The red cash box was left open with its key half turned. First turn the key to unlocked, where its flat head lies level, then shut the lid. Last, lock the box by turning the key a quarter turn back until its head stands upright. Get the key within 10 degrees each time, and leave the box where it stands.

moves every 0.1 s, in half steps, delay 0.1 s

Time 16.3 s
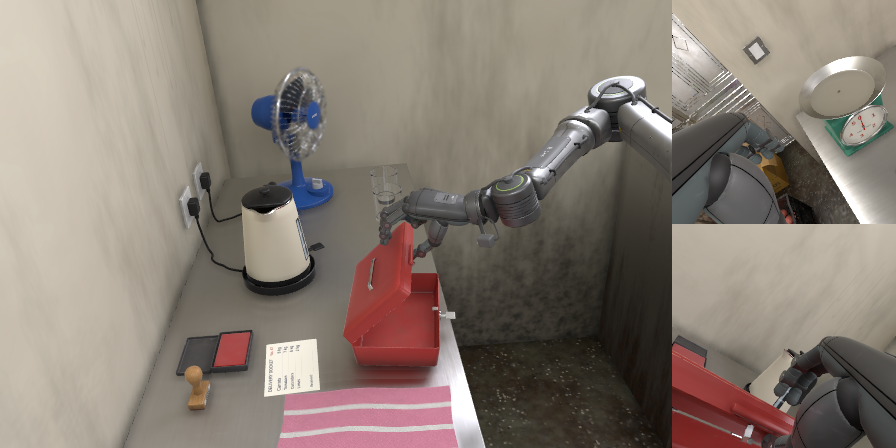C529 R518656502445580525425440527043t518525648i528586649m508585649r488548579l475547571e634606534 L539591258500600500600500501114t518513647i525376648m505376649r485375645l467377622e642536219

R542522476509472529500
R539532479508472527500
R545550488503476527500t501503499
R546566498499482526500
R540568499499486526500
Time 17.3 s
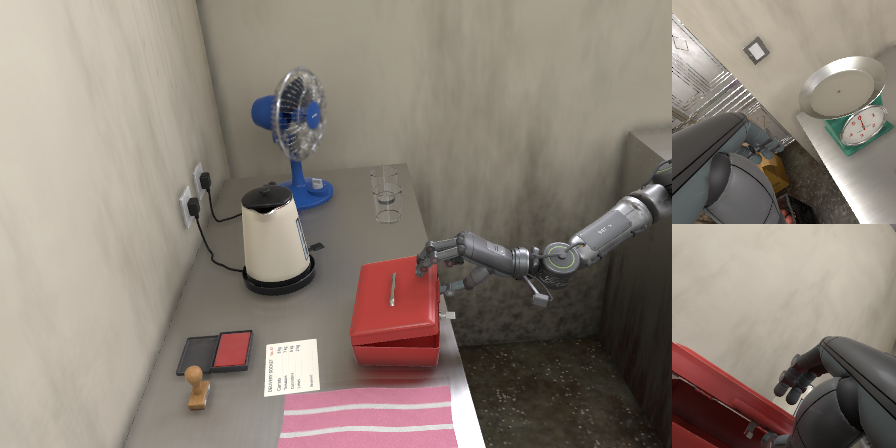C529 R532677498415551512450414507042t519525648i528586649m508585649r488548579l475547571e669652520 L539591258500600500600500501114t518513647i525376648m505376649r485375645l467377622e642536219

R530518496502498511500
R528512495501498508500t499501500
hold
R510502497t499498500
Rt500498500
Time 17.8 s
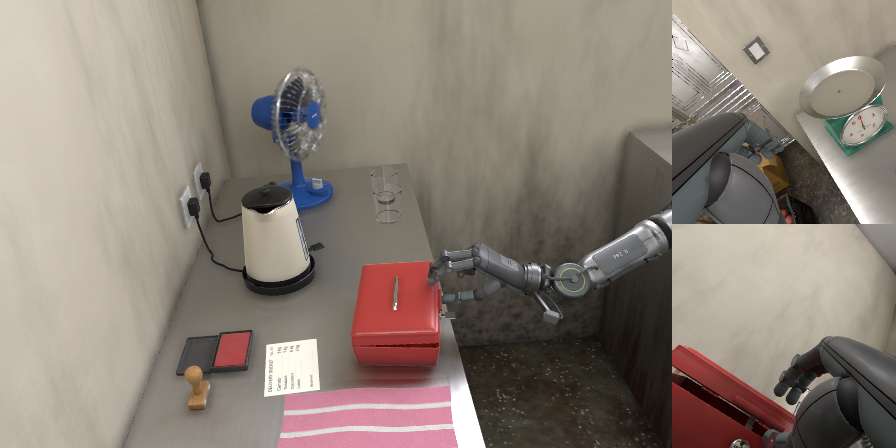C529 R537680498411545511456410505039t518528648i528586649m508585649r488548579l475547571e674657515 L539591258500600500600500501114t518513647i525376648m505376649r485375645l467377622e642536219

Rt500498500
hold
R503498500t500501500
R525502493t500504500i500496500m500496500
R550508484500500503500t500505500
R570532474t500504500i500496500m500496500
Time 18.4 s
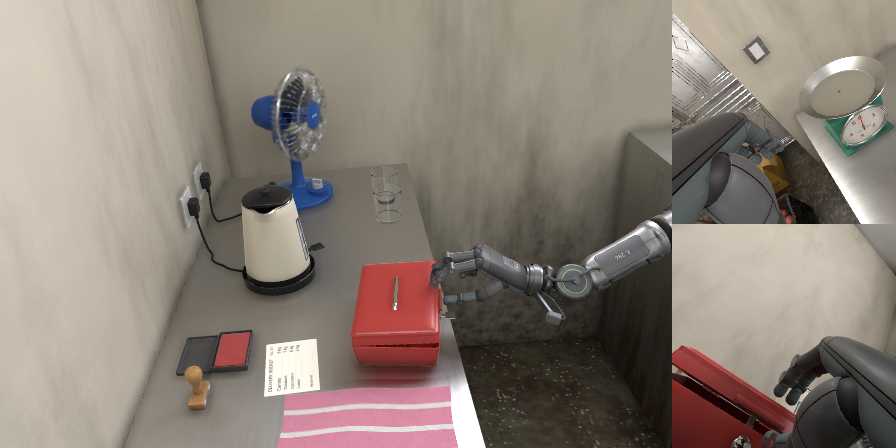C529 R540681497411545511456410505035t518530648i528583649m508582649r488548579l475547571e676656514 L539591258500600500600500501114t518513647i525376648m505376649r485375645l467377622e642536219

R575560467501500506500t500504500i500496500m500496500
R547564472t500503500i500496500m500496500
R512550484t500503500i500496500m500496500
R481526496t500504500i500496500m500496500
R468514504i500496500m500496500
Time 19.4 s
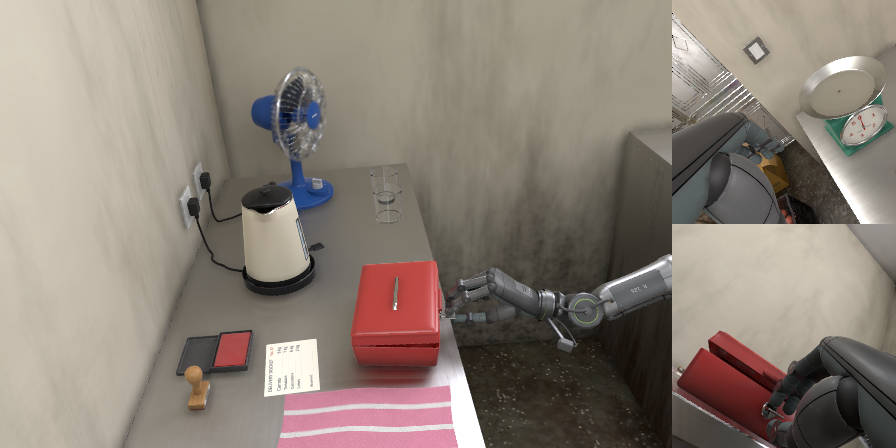C529 R542692493410542511458409505011t518541648i528569649m508570649r488548579l475547571e681672501 L539591258500600500600500501114t518513647i525376648m505376649r485375645l467377622e642536219

Rt500504500i500495500m500496500
R497498500510496500500t500504500i500495500m500496500
R500498500524490497500t500504500i500499500m500496500
R500496500541480494500t499500500m500496500
R500496500555474492500t500502499i500497499m499500500
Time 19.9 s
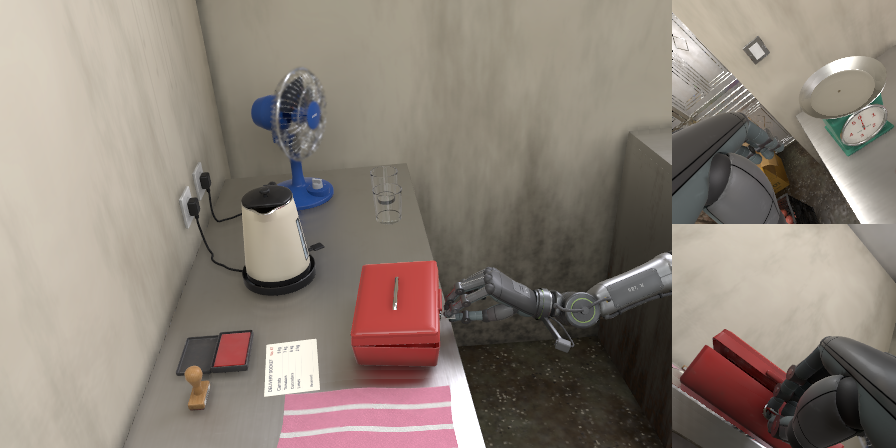C529 R541692493410542512457410493003t518544648i528566650m508564649r488548579l475547571e680669504 L539591258500600500600500501114t518513647i525376648m505376649r485375645l467377622e642536219

R498496499562470492500t500510497i499492498m500498499r500500498l500500499
R498496499567468491500t501518494i498489497m499495497r500500496l501500497
R500496497569466492500t501522492i497487495m500493496
R500496497570466491500t500521492r500500496l501501497
R498498496573466490500i497487495m500494498r500500497l501501497
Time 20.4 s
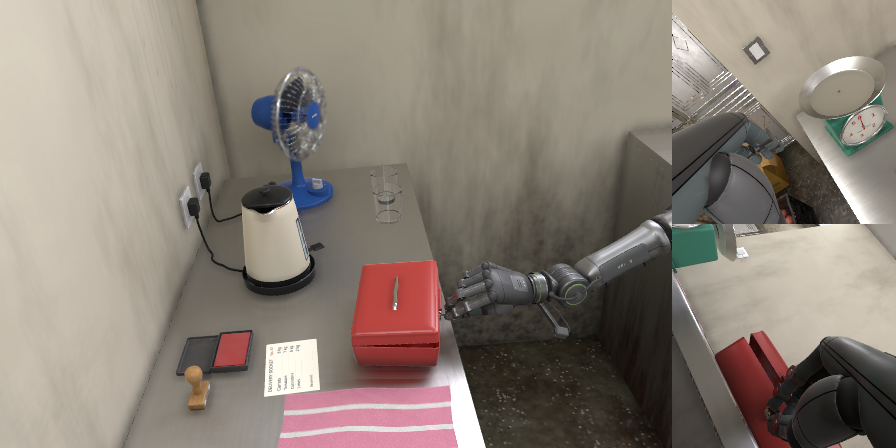C529 R541692493410542511460428444000t520546648i529564650m507561647r488548575l475547567e674652517 L539591258500600500600500501114t518513647i525376648m505376649r485375645l467377622e642536219

R498498496574466489500r500500497
R498498496576464490500i497490496m499493497r500501497l500500497
R500498497577464488500
R500498497579462489500r500501497l500500497
R498498496580462488500
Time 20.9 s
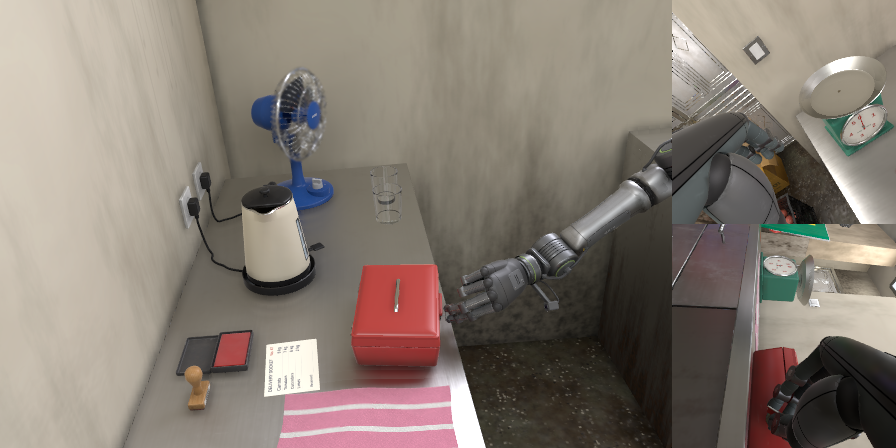C529 R541691492410542512476473407000t520547647i528564650m507561647r489549570l475547563e663629528 L539591258500600500600500501114t518513647i525376648m505376649r485375645l467377622e642536219

R498498496580462488500t499518493i497488495r499501497l500501498
R499498494579464489500
R500498497560472491500
Rt499517494r500502499l500501499
R501498498
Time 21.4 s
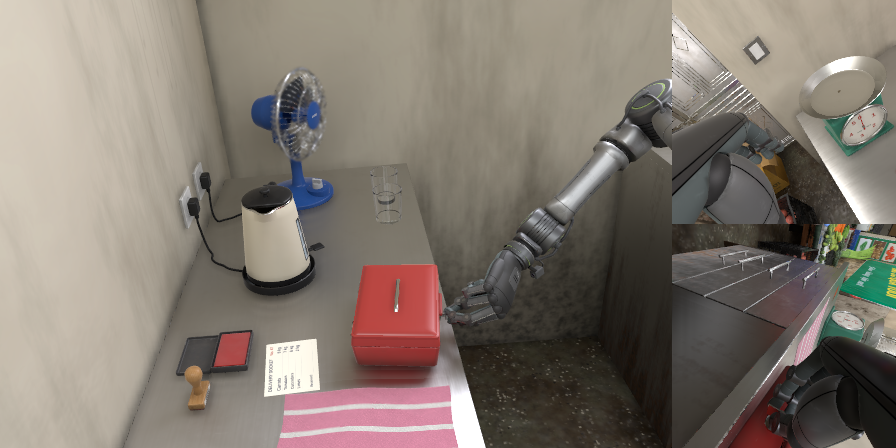C529 R541691491410542511498521402000t520548647i528564650m507559646r488550567l474549561e649607533 L539591258500600500600500501114t518513647i525376648m505376649r485375645l467377622e642536219

Rt498517494m500497498
hold
hold
R501498498487506501500t499511496i498492497m500498499
R506496499476512503500t500502500i500499500m500499500
R518494498468514504500t500499500i500501500m500501500
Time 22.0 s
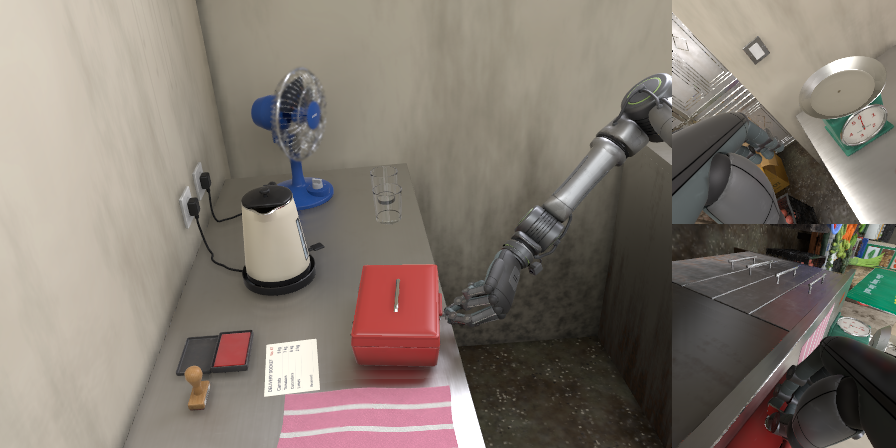C529 R541691491410542511497520402000t520547647i528564650m507559646r488551567l474549560e650608533 L539591258500600500600500501114t518513647i525376648m505376649r485375645l467377622e642536219

R536492498469512505500
R552484492471506514500t500500499i500501499m500501499
R561474489471500524500t500499500i500502500m500501500
R566462486471496531500t500496500i500505500m500505500r500499501l500500501
R569454485470494535500t499491500i500508500m500511502r500499502l500498504
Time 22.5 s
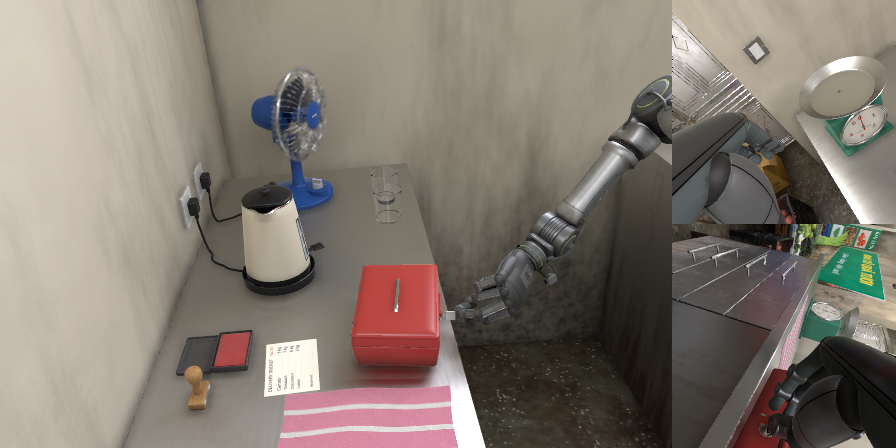C529 R549688490407536507492497400001t520545647i528567650m507561646r488551567l474549560e657608531 L539591258500600500600500501114t518513647i525376648m505376649r485375645l467377622e642536219

R572446485472494539500t499489500i500510500m500514502r500498507l501497505
R570444484474494540500t499488501i500511500m500514502r500499505l501498506
R559450485479494534500t499488501i500511500m500513501
R545460488484496526500i500508500m500510501r500500502
R526476491i500505500r500500502l501500502
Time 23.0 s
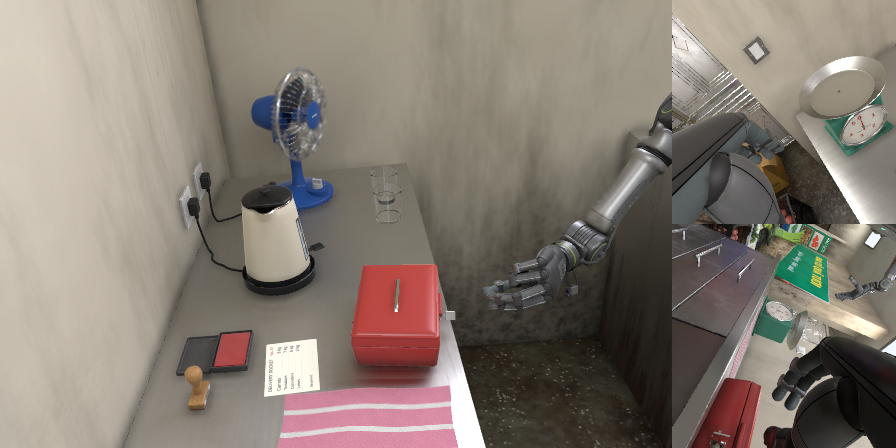C529 R562677487401512498500478402036t518529648i528582649m507582649r488549573l474547567e668610528 L539591258500600500600500501114t518513647i525376648m505376649r485375645l467377622e642536219

R512488496r500500502
Rr500500502l500500502
Rr500500502l500500502
R501498498r500500502
Rr500499502
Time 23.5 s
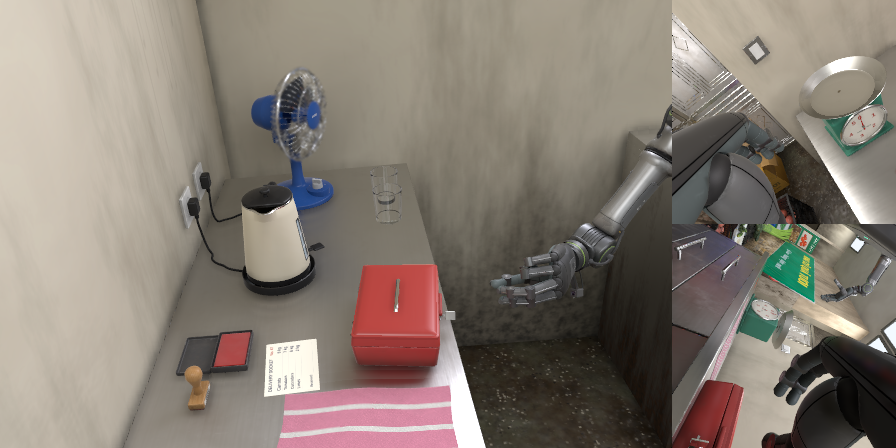C529 R564675486400508497501475403042t518526648i528586649m507585649r488549577l474546570e669611528 L539591258500600500600500501114t518513647i525376648m505376649r485375645l467377622e642536219

hold
Rr500499501
hold
hold
hold
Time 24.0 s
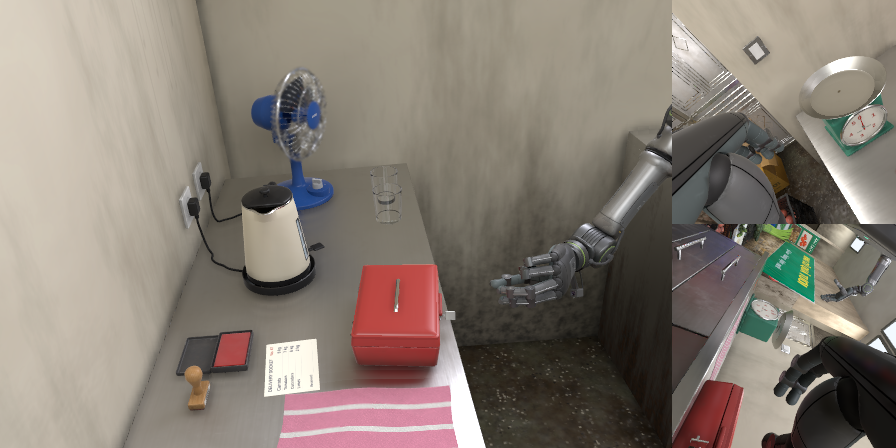C529 R564675486400508497501475403042t518526648i528586649m507585649r488548578l475546571e669611528 L539591258500600500600500501114t518513647i525376648m505376649r485375645l467377622e642536219

hold
hold
hold
hold
hold
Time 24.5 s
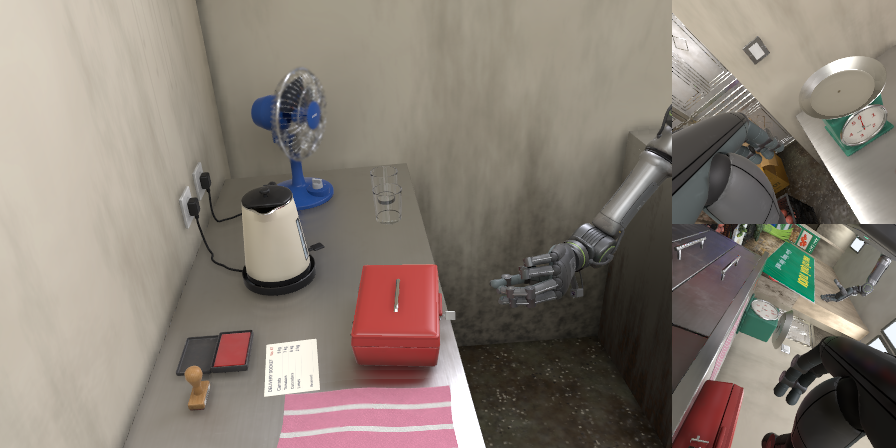C529 R564675486400508497501475403042t518526648i528586649m507585649r488548578l475546571e669611528 L539591258500600500600500501114t518513647i525376648m505376649r485375645l467377622e642536219

done
